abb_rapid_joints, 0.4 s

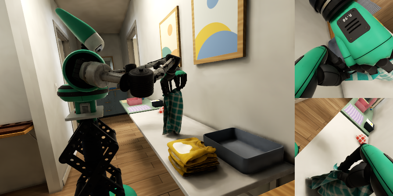R joints 70 46 -57 97 102 -82 -45, 461 -110 279, 0 -1 -100, -3 100 -1, 0, tips 15 36 124, 21 51 126, 9 51 127, -13 47 122, -27 49 109. L joints 92 4 -77 50 106 -71 -43, 556 -108 306, 0 0 -100, -6 100 0, 0, tips 16 -43 125, 22 -53 126, 4 -48 125, -12 -47 122, -27 -49 110. Torso joints 329. Base. Camera 102 -948 408, 27 95 -16, 95 -29 -9
T_ROB_R: MoveAbsJ [70.3,45.5,-56.9,96.9,101.9,-82.2,-45.0], vmax, fine, tool0;
T_ROB_R: g_MoveTo 0.0;
T_ROB_R: Set_thumb [14.8,36.5,124.4];
T_ROB_R: Set_index [21.1,50.9,125.8];
T_ROB_R: Set_middle [8.5,51.1,126.6];
T_ROB_R: Set_ring [-12.7,46.9,121.8];
T_ROB_R: Set_little [-27.5,48.5,109.2];
T_ROB_L: MoveAbsJ [91.9,3.6,-77.3,50.4,105.6,-71.1,-42.9], vmax, fine, tool0;
T_ROB_L: g_MoveTo 0.0;
T_ROB_L: Set_thumb [15.9,-42.6,124.7];
T_ROB_L: Set_index [21.8,-53.0,126.5];
T_ROB_L: Set_middle [4.5,-48.2,125.2];
T_ROB_L: Set_ring [-12.3,-46.7,121.7];
T_ROB_L: Set_little [-27.1,-48.8,109.6];
Set_torso [328.6];
Set_base [0.0,0.0,0.0];

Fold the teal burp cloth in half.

T_ROB_R: MoveAbsJ [70.3,42.3,-60.0,96.7,99.5,-78.9,-43.0], vmax, fine, tool0;
T_ROB_R: Set_thumb [20.1,75.5,103.1];
T_ROB_R: Set_index [18.8,28.3,114.9];
T_ROB_R: Set_middle [5.0,38.5,119.4];
T_ROB_R: Set_ring [-12.7,47.6,121.7];
T_ROB_R: Set_little [-27.5,49.4,109.2];
T_ROB_L: MoveAbsJ [89.3,9.8,-76.9,56.8,104.8,-70.6,-43.4], vmax, fine, tool0;
T_ROB_L: Set_thumb [20.6,-80.8,102.6];
T_ROB_L: Set_index [18.6,-28.0,114.3];
T_ROB_L: Set_middle [5.0,-37.0,118.9];
T_ROB_L: Set_ring [-12.3,-47.5,121.7];
T_ROB_L: Set_little [-27.5,-49.2,109.6];
Set_base [0.0,-0.1,0.0];
